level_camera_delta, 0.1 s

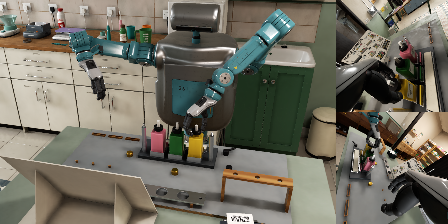R -281 581 1265, 1 100 1, 50 0 -86, 42, tips 15 18 124, 24 75 125, 6 75 126. L 106 677 1145, 3 100 0, 86 -3 51, 43, tips 15 -18 124, 24 -76 125, 6 -75 125. Base. Camera 834, 0 46 89, 100 0 0

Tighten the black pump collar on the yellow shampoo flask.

R500500500500500500499t500500500i500500500m500500500 L501500500500476500500t500500500i500501500m500500500
